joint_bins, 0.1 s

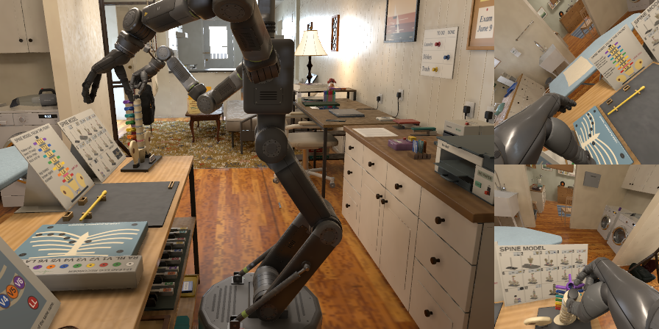R joints 46 27 10 89 28 -97 28, 550 -392 1115, 21 39 -90, 88 -47 0, 15, tips 15 25 124, 16 68 125, 6 43 74, -10 40 66, -22 40 59. L joints -17 122 20 115 92 -50 44, 418 347 1168, 0 4 -100, -100 0 0, 96, tips 15 12 123, 21 -106 124, 4 -106 125, -13 -107 122, -28 -104 102. Torso joints 366. Base. Camera 15 1517 1297, 1 -96 -27, -100 -1 -2

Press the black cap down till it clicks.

127 128 128 128 128 129 128 50 128 128 128 128 128 128 128 128 128 128 128 128 128 128 128 128 128 128 128 128 128 128 255 128 128 128 128 128 128 128 128 128 128 128 128 128 128 128 128 128 128 128
